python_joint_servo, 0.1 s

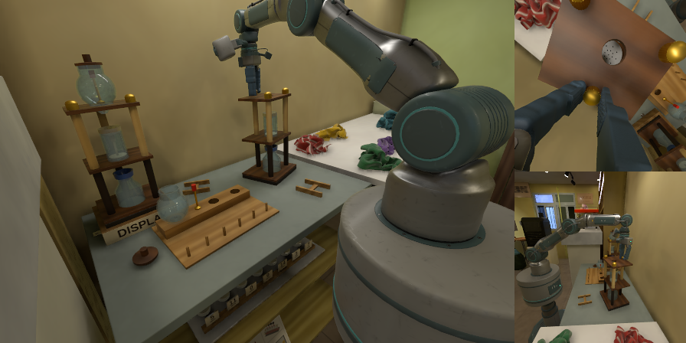R joints -9 51 39 -1 91 -40, 735 111 355, -2 -2 -100, -76 66 0, 25. Torso joints 197. Base. Camera -227 411 453, 87 -27 -41, -32 -95 -6
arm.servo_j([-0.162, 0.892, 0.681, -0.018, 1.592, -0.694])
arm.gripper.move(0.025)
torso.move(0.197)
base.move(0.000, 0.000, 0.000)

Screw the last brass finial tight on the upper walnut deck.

arm.servo_j([-0.164, 0.916, 0.636, -0.013, 1.604, -0.212])
arm.gripper.move(0.022)
